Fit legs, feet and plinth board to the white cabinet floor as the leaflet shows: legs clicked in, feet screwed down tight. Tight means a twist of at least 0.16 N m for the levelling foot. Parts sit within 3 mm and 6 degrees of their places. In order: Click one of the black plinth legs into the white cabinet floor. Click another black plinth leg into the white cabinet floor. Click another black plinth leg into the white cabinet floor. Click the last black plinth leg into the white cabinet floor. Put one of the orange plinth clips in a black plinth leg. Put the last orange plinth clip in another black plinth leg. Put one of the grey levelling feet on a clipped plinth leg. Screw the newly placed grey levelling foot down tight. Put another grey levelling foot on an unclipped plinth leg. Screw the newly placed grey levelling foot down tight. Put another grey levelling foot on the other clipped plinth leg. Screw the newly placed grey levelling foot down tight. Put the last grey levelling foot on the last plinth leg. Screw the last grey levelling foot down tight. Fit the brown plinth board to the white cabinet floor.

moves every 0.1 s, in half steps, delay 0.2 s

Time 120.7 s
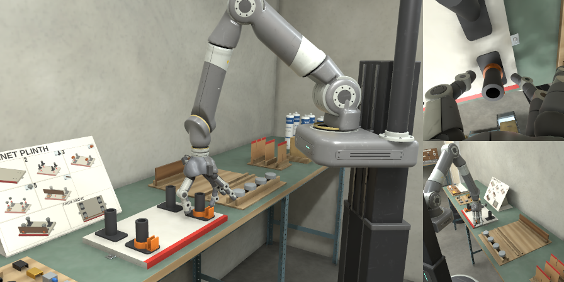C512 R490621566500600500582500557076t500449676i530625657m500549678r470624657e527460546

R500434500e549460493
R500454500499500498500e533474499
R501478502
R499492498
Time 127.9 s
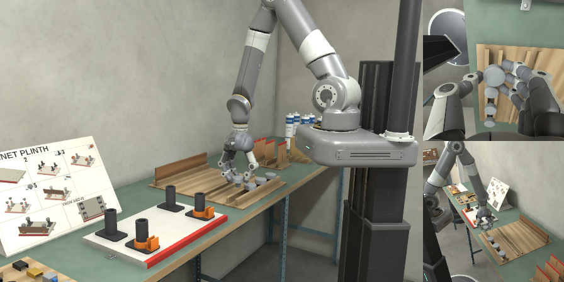C512 R525607609500600500416499554044t500467676i530525677m500535679r470526677e560445586

R451462434499430498500i500498500
R440486420499416498500m500488498
R433498412500406500500t500508498i500500499m500489498
R431500409500402500500t500506499i500501500m500490498r500501500
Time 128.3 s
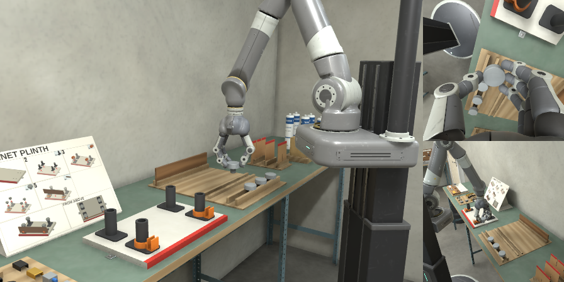C512 R517595597500600500401500513044t500467676i530524677m500534679r470524677e564441579

R431500406500400500500t500504499i500502500m500491498r500502500
R431500406498400501500t500503499i500502501
R431502406497400499500
R430500407500400500500t500505499m500488497
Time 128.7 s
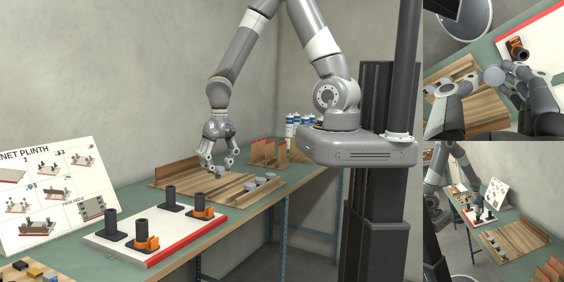C512 R502595577500600501419501441044t500467676i530524677m500535679r470525677e556444577

R430500407498400501500t500509498i500499499m500487497r500498500
R431500406498400501500t500511497i500497499e445536511
R431500406498400501500m500487497
R430500407498400501500i500499500
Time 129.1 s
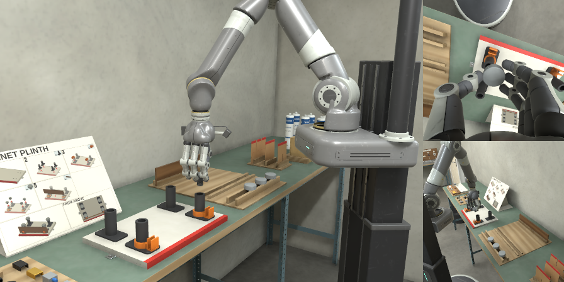C512 R486595556500600500485500401044t500467676i530525677m500534679r470525677e544451578

R430500407500402500500t500508498m500489498
R431500406501400502500i500501500
R433500408499400503500t500506498r500501500
R434500410498402501500t500506499m500490497
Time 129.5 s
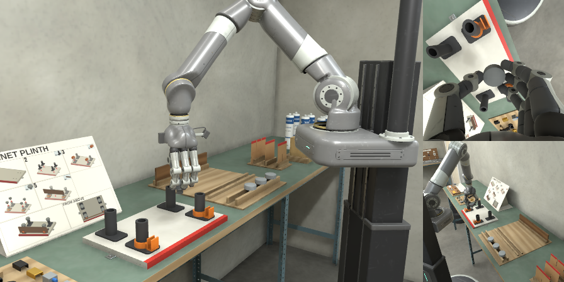C512 R471595535501600500558500419044t500467676i530523677m500534679r470524677e529462576

R438500416500410500500t500505499i500501500
R445502426498420501500t500506499m500487497
R457510440499436503500t500508498r500499500
R469520458499454503500t500510498i500499500m500487497
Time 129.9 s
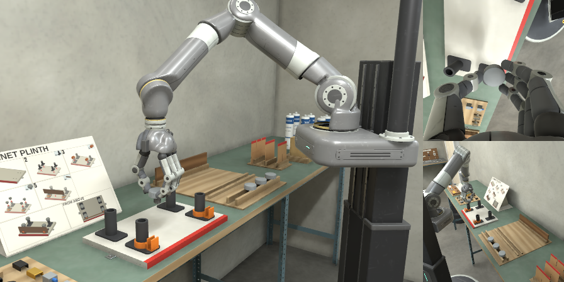C512 R456595516501600500597499478044t500467676i530524677m500534678r470524677e517474570

R481526476498472501500
R492526491
R499514498499498503500t500508498m500489498
Rt500507498i500501500r500501500
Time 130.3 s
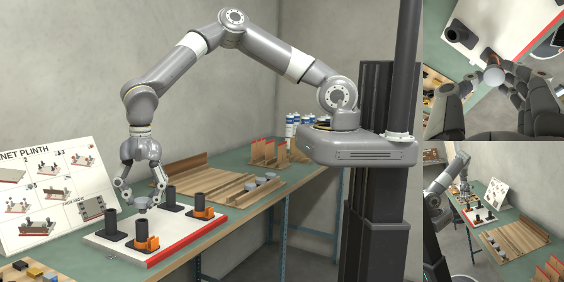C512 R450600508500600500600500508044t500467676i530524677m500534679r470524677e512481566

R503500501500500500500t500505499m500490498
R501500502t500504499i500502500r500502500
Ri500502501m500490498
Rt500505499m500488497
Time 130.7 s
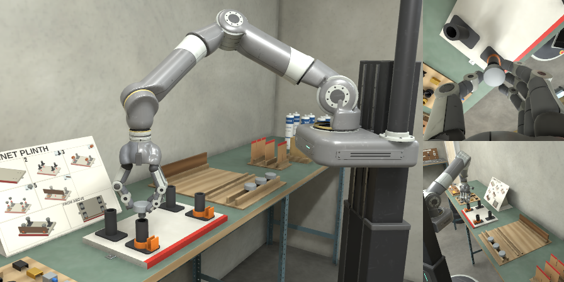C512 R450601507500600500600500509044t500467676i530524677m500534679r470524677e512481566

Rt500508498i500499500m500487497r500499500
Rt500510498r500498500
Ri500497499m500487497
Rt500509498
Rt500507498i500499500m500489497
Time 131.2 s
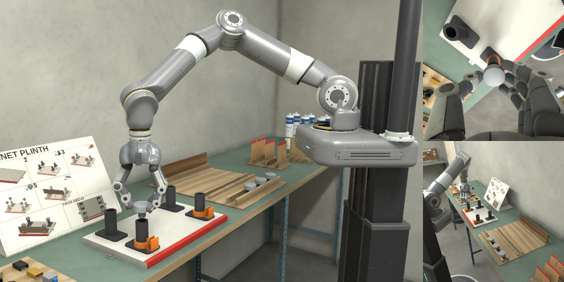C512 R450601508500600500600500509044t500467676i530523677m500534679r470524677e512481566

Rt500505499i500501501m500490498r500501501
R498500501t500504499i500503501m500491498r500502501
R497504499501500497500r500502500
R497510499501500494500t500503499m500492498r500502500
R497514499
R498516501t500506499i500499500m500489498r500500499
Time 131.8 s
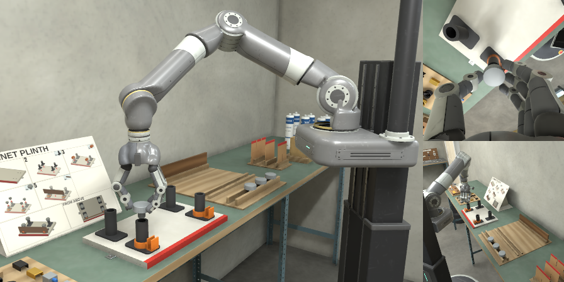C512 R450602508502600500600498509044t500466676i530526678m500534679r470526677e511482565

R500514500t500510497i500498499m500488497r500498499
R500510500t500513497i500496499m500487497r500496499e495512503
R500506500
hold
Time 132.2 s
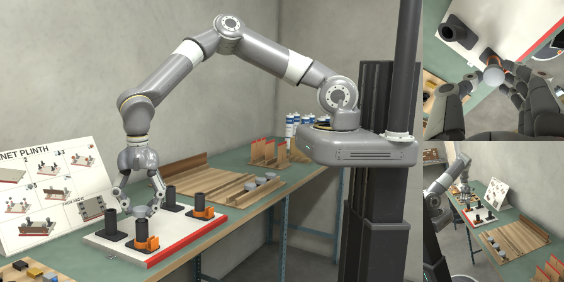C512 R450605508502600500600498509044t500467676i530524677m500534679r470524677e510485565

Rt500509498i500500499m500488497r500500501
Rt500506499i500502501m500489498r500502501
R500500500i500502501m500487497
R500504500500502500500t500511497i500499500m500484496r500499499
R500508500500506500500t500513496i500497499r500497499
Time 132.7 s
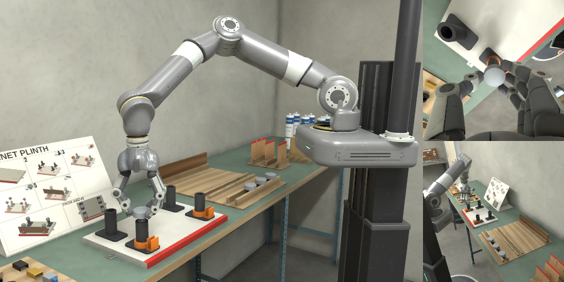C512 R450605508502600500600498509044t500468676i530523677m500535679r470523677e510485565

R500508500500512500500t500514496i500496499m500483496
R500508500500526500500
R503506501502562499500e510472457
R503504501502596499500t500512497e521446418
